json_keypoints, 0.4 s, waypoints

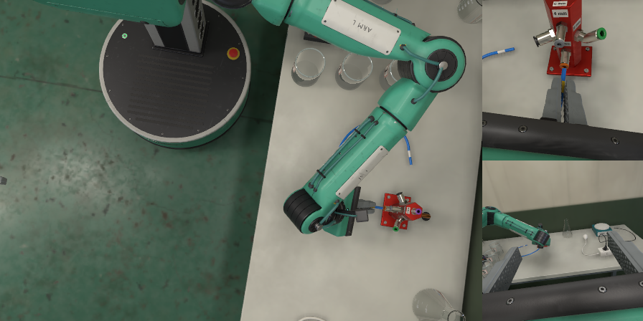R 565 -44 455, 8 99 -7, 99 -7 9, 110. L 434 622 67, -17 77 -62, 97 1 -26, 5. Camera 490 330 1169, -10 -1 -99, -17 99 0
{"right": {"points": [555.9, -163.4, 463.6, 500.8, -39.4, 449.2, 630.0, -48.8, 460.8]}, "left": {"points": [455.1, 530.3, 141.2, 446.2, 622.5, 63.9, 422.4, 622.3, 70.2]}}

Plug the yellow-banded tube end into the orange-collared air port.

{"right": {"points": [555.8, -163.4, 463.5, 500.7, -39.4, 449.1, 629.8, -48.8, 460.9]}, "left": {"points": [454.7, 534.3, 141.4, 443.7, 626.5, 64.6, 424.2, 626.3, 69.9]}}
